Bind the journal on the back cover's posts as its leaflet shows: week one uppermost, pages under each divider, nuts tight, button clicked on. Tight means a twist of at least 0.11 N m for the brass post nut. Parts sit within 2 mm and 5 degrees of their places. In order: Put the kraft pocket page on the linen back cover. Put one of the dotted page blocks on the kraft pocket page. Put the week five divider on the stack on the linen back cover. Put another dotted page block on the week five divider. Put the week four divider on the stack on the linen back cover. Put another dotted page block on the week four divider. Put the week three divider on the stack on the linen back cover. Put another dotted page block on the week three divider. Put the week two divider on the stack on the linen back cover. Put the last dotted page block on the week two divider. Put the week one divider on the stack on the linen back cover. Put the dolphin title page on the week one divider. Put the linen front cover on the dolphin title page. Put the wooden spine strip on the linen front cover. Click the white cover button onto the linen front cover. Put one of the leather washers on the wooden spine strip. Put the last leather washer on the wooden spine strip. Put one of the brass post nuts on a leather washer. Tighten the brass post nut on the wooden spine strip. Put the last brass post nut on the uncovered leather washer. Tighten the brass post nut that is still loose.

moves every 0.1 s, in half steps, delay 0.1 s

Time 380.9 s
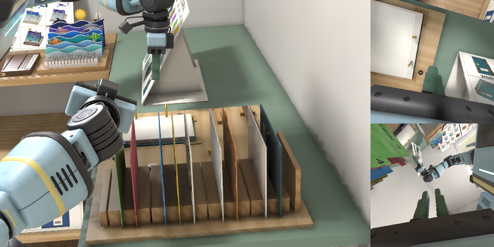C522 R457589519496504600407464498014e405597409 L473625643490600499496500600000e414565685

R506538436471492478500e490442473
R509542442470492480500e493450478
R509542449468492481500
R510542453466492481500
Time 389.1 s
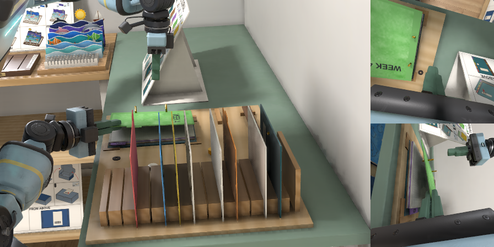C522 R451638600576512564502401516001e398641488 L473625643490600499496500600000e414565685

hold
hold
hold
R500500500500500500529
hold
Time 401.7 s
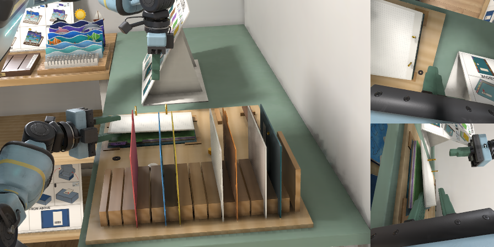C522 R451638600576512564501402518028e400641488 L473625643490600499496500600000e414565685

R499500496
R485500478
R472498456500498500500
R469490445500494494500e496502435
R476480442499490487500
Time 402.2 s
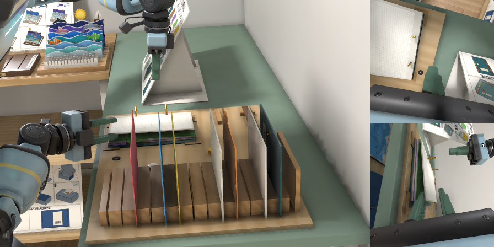C522 R447637593575512565500402518028e398641479 L473625643490600499496500600000e414565685

R485468445501484482500
R492456449500478475486
R501446449499476473500
R505442450499474473500
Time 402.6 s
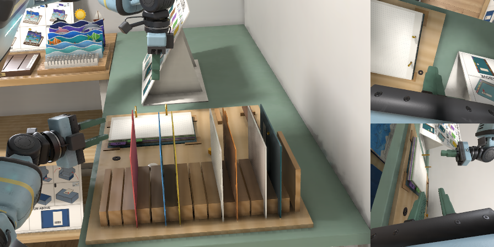C522 R444630581567501574483403517018e405638461 L473625643490600499496500600000e414565685

R508438451499474473500
R512434452499476473500
R516432453499476473500
R517430451497476472500
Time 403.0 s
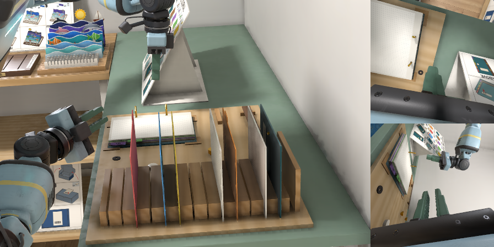C522 R446616570551490586461409513014e417628443 L473625643490600499496500600000e414565685

R519430449497476472500
R519432449494474474500
R521434450492476473500
R524436448492476473500
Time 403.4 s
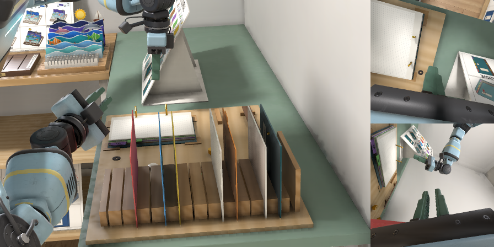C522 R451601558531485594441419507014e427611428 L473625643490600499496500600000e414565685

R525444444488476472500
R526452440486478474500
R528466437484482475500
R531482434482482475500
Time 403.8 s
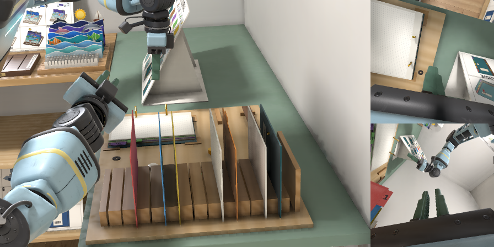C522 R457590546512490599426433502014e422603418 L473625643490600499496500600000e414565685

R534494432480484474500e484474475
R534504432478486474500e492466475
R534510432477486476500e495464478
R536516431477486476500e499466481
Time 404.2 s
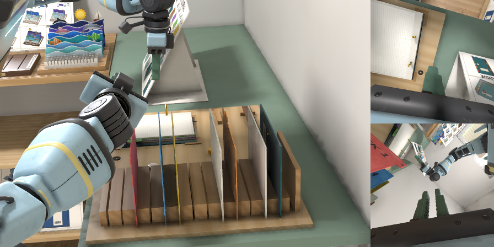C522 R465589531500505600414450502014e419596413 L473625643490600499496500600000e414565685

R538522433475488477500
R538526433475490477500
R539528436473490477500
R539532438473490477500
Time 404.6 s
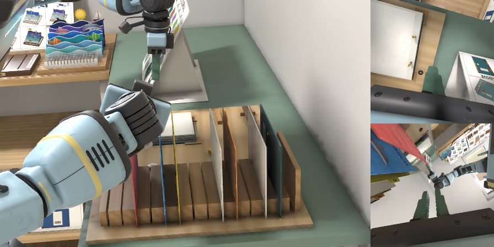C522 R473594516494523597406466502014e420590410 L473625643490600499496500600000e414565685

R540536442473492477500
R539538444472492479500
R538540450472490479500
R536544457472490479500
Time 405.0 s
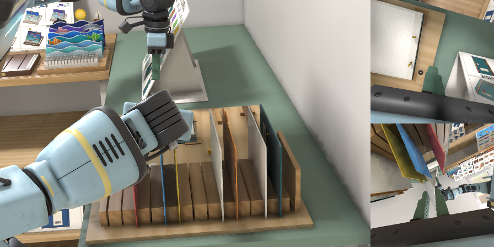C522 R482602503493544590401484500014e423588410 L473625643490600499496500600000e414565685

R531548469471492478500
R524546479472492479500e514492503
R513528489483496487500
hold
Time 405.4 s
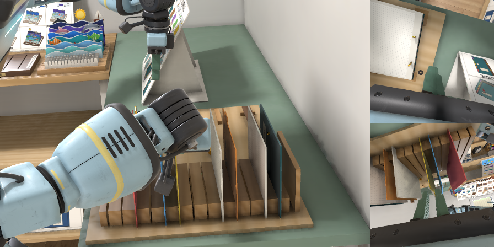C522 R488612497496561579400499495014e426587411 L473625643490600499496500600000e414565685

R500502500500500500500
hold
hold
R499508512
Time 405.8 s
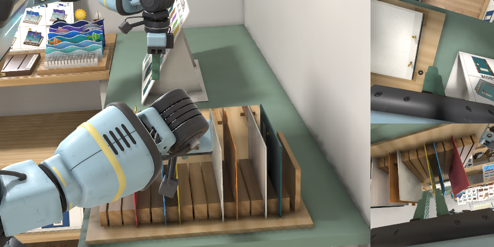C522 R488612497496562579400500495014e426587411 L473625643490600499496500600000e414565685

R498516522
R499520527
R499520527
R499522527
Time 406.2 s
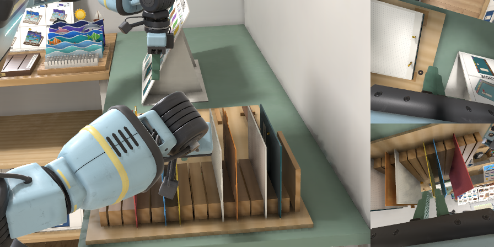C522 R488616501496562579400500495014e427590414 L473625643490600499496500600000e414565685

R498520524
R498512514
hold
hold
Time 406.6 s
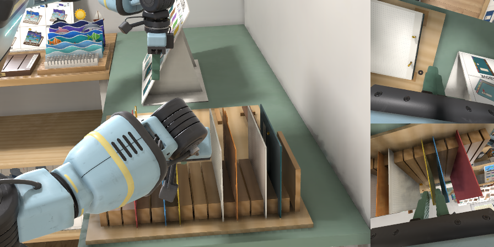C522 R488619505496562579400500495014e428592415 L473625643490600499496500600000e414565685

R500500500500500500486
hold
hold
hold
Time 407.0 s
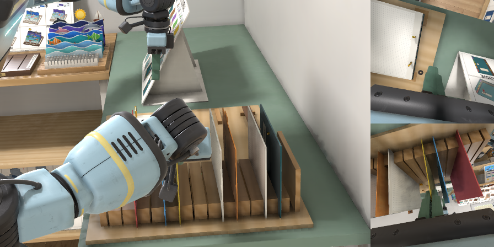C522 R488619505496562579400500495001e428592415 L473625643490600499496500600000e414565685

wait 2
R501466502
R502430507504500499500
R499410518517500498500
R498404531529500499500
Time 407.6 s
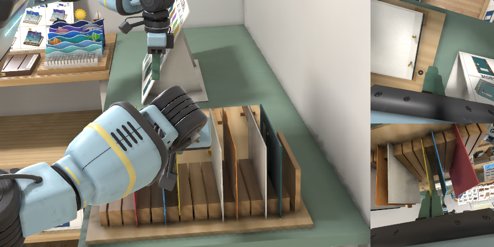C522 R488609506496559580400500495001e430590415 L473625643490600499496500600000e414565685

R499406535537500501500e509502506
R501408537539500502500
R501408537539502502500
R496412538539502502500
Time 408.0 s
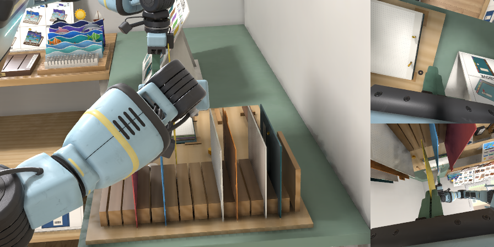C522 R488588514496536593400500496001e432592417 L473625643490600499496500600000e414565685

R488430538534504511500
R480452538530506520500
R471472540529510524500
R466490543527510525500e477524500
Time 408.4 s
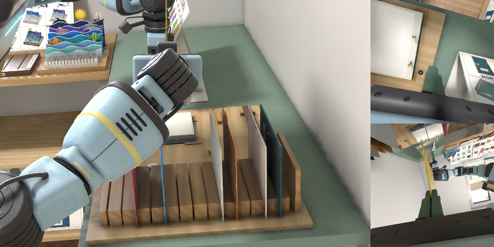C522 R484575523498512599401490499001e431597420 L473625643490600499496500600000e414565685

R461502546526510527500
R459510547526510527500
R457518549524512527500
R457522549524512529500
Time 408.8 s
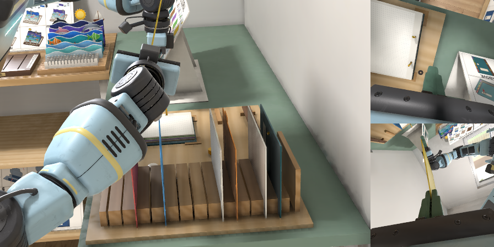C522 R476575533505493600405469503001e425604421 L473625643490600499496500600000e414565685

R458524551522512528500
R459526554522512528500
R461528554519514530500
R463532557519516532500
